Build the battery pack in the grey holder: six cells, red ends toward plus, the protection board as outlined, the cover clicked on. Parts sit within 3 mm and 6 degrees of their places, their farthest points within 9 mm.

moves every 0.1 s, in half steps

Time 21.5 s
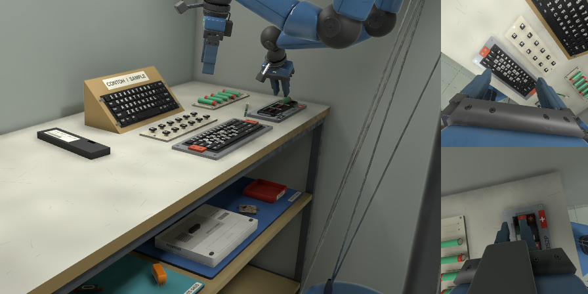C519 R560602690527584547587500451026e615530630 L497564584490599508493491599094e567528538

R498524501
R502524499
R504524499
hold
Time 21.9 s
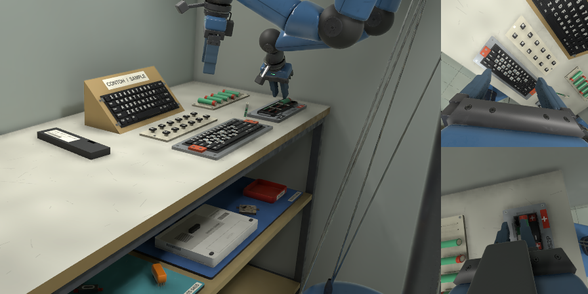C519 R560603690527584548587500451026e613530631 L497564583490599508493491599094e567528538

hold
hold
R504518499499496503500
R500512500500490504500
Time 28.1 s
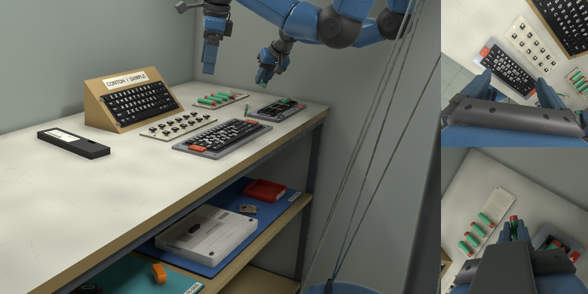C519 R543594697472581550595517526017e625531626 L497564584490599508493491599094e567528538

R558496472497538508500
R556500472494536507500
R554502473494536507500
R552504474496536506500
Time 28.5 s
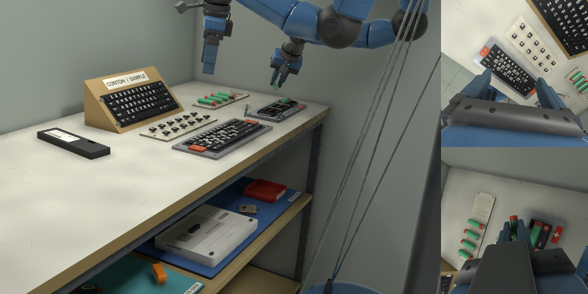C519 R556594691482582554597523498017e634531621 L497564584490599508493491599094e567528538

R550506475496536506500
R546508476494536507500
R543510479494536507500
R538514481496536506500
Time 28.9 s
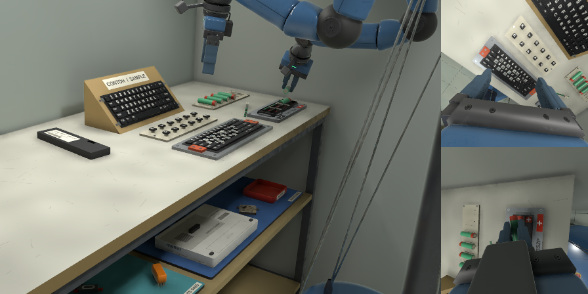C519 R566596686493584554592527471017e639530619 L497564584490599508493491599094e567528538

R528516485496534506500
R520516490496532506500
R511516494497522503500
R505514496499512503500
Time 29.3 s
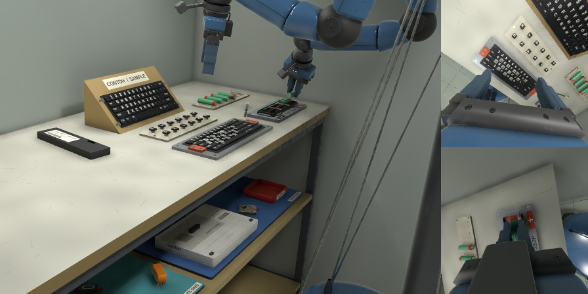C519 R570600684501585553583529452017e639531619 L497564584490599508493491599094e567528538

R501514497498506501500
R500514500
R500510500500500500500
hold
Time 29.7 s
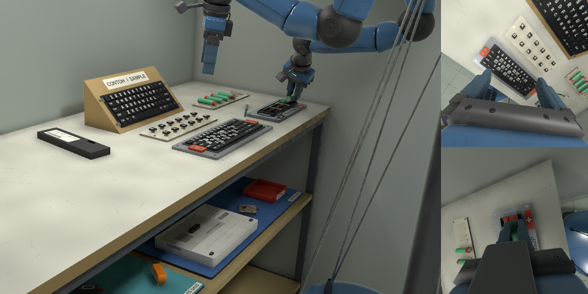C519 R570603684502585553582529451017e638531620 L497564584490599508493491599094e567528538

hold
R500498500
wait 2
R500504500
R498508501
R499508503504500499500
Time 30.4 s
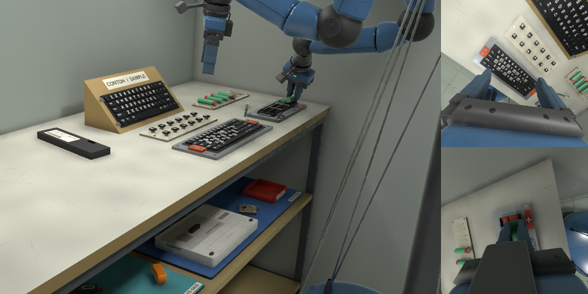C519 R570603684502585553582529451017e638531620 L497564584490599508493491599094e567528538

R501506502507500497500
R502502499509500496500
R501500497511500494510
R499500498507500495509
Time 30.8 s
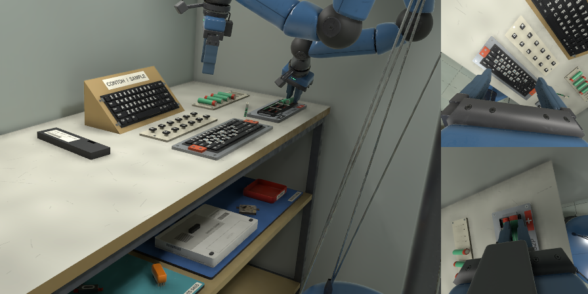C519 R570604684504581558583530453017e637531621 L497564584490599508493491599094e567528538

hold
hold
R501498502
R500484500495500493500
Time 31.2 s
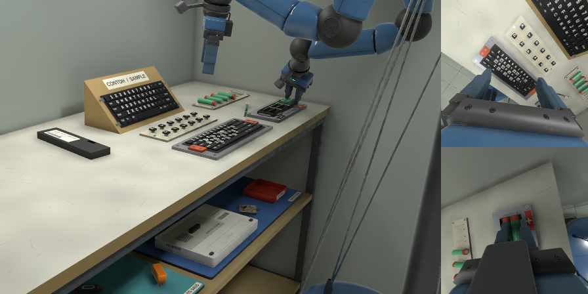C519 R569604684505581559583529453026e637531621 L497564584490599508493491599094e567528538

R498470501492500484500
R489474506489500476500
R484490508486500473500
R480500510484500474500
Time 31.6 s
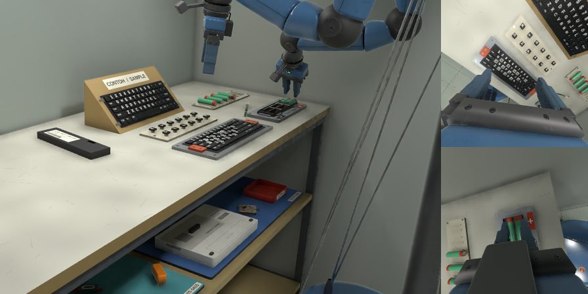C519 R568600685518583552587512451026e629531624 L497564584490599508493491599094e567528538

R481506512488500479500
R488514509493500488500
R496522501
R499526498
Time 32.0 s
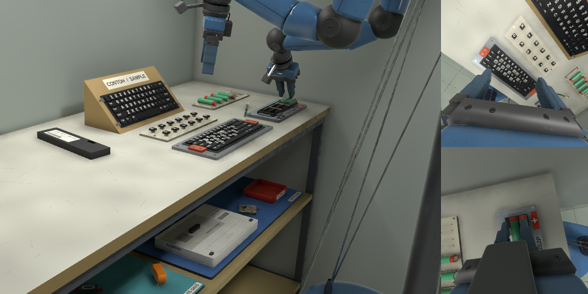C519 R565603687527584547587500451026e620531628 L496564584490599508493491599094e567528538

R499524498
R502522499
hold
hold
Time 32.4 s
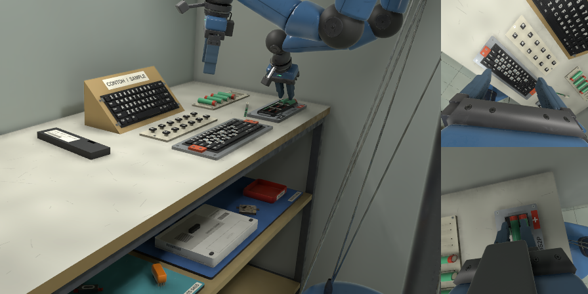C519 R564603687527584548587500451026e618531629 L497564583490599508493491599094e567528538

hold
R503518503499496503500
R501512504500490504500
R494502507500482504500
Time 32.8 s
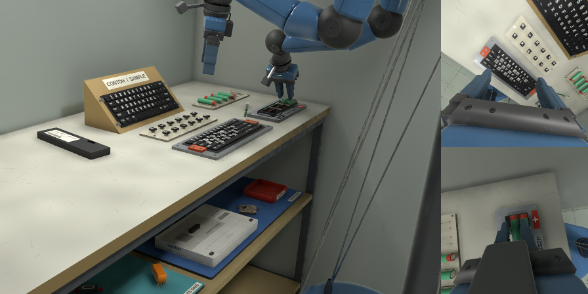C519 R564603686526584548589499454026e619531628 L497564584490599508493491599094e567528538

R484494508501472504500
R473486513501466504500
R466480511501464502500
R459480511503464501500
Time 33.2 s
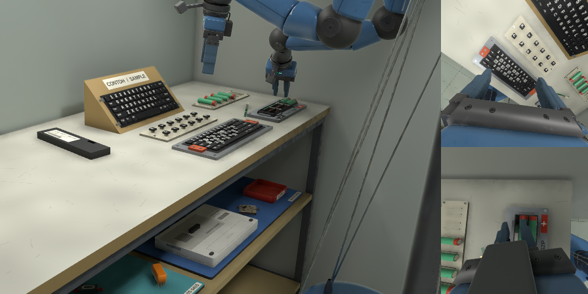C519 R559601689513584553597500476026e622531627 L497564584490599508493491599094e567528538

R455482511503464501500
R449484513500462500500
R447488514500462500500 L500500500
R447492514500464500500
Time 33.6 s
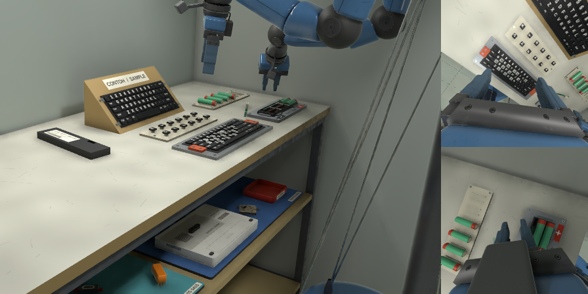C519 R548598691497584555600500504026e621531628 L497564584490599508493491599094e567528538

R446494514501464502500
R444494515501464502500
R445494512502464499500
R445496512502464499500
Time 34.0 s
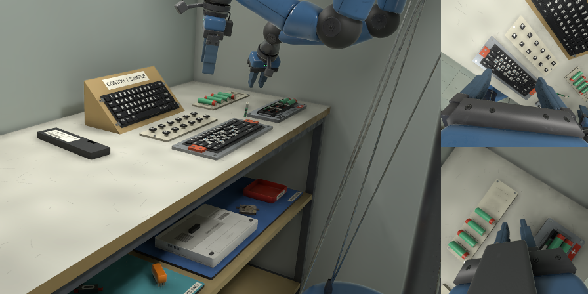C519 R536596695483583552595500531026e617531630 L497564584490599508493491599094e567528538

R447498512501464502500
R449498511501464502500
R451500512500464500500
R451502512500464500500
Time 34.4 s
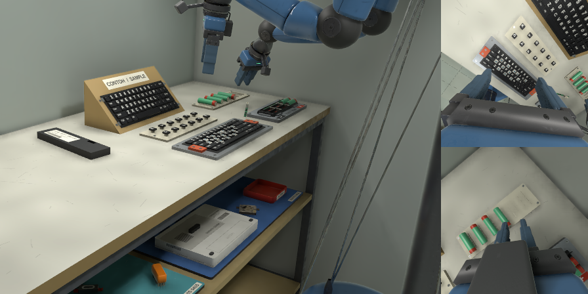C519 R524596697469583546583500556026e611530633 L497564584490599508493491599094e567528538

R454504509500464500500
R460504507501462502500
R468506506501464502500
R475508503500466500500
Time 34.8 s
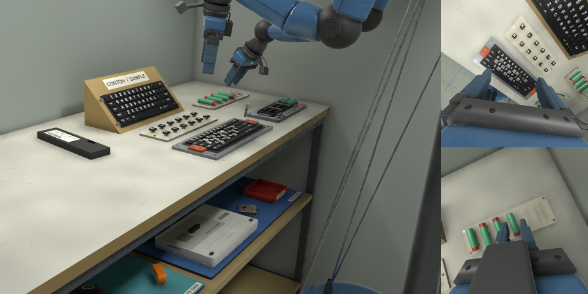C519 R515598699457583536564500576026e607528638 L497564584490599508493491599094e567528538

R481508501502468499500
R490508502502478499500
R497512499500488500500
R499512498
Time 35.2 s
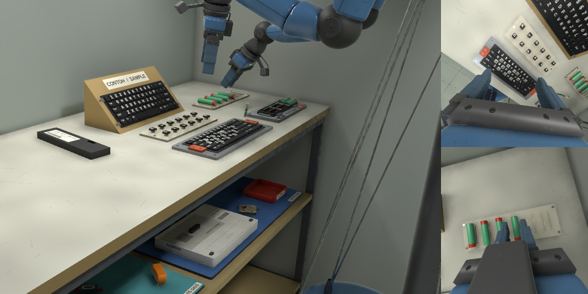C519 R512600699451583529550500586026e605527640 L497564584490599508493491599094e567528538

R502514499500498500500
hold
R500504500
R500500500
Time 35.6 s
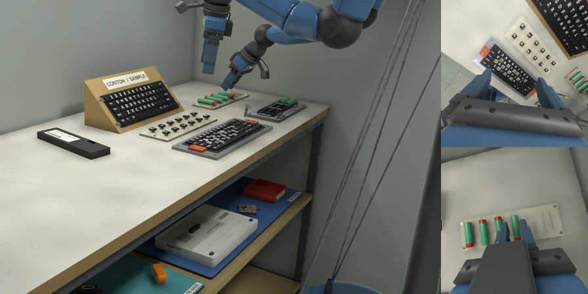C519 R513602699451583528549500587026e604527641 L497564584490599508493491599094e567528538

hold
R500502500
R498510501
R495518504500498500500
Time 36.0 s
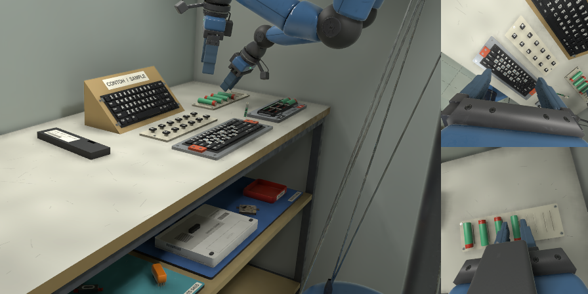C519 R512603699451583528550500587026e603527641 L497564584490599508493491599094e567528538

R497524503
R496524501
R500514500
hold
